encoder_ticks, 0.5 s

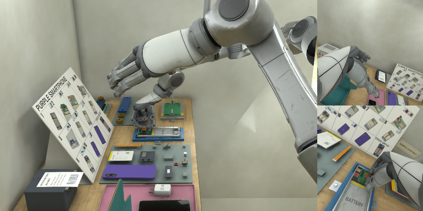R joints 36 70 -43 92 -123 48 -139, 648 -381 28, 3 10 -99, 100 -9 2, 4, tips 17 37 123, 19 66 124, 7 48 72, -11 45 63. L joints 43 64 -4 131 65 -84 104, 612 264 442, 33 -71 -62, -89 -45 5, 104, tips 9 10 133, 25 -112 135, 7 -113 135, -11 -113 131. Torso joints 722. Base. Camera 580 985 653, 1 -93 -36, -100 1 -4
2459,2843,1554,3090,647,2592,464,4,17,37,123,19,66,124,7,48,72,-11,45,63,2541,2780,2005,3541,2783,1089,3226,104,9,10,133,25,-112,135,7,-113,135,-11,-113,131,722,0,0,2048

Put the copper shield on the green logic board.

2456,2839,1553,3083,652,2584,459,0,18,42,121,19,61,122,7,47,72,-11,44,64,2541,2780,2005,3541,2783,1089,3226,104,9,10,133,25,-112,135,7,-113,135,-11,-113,131,722,0,0,2048
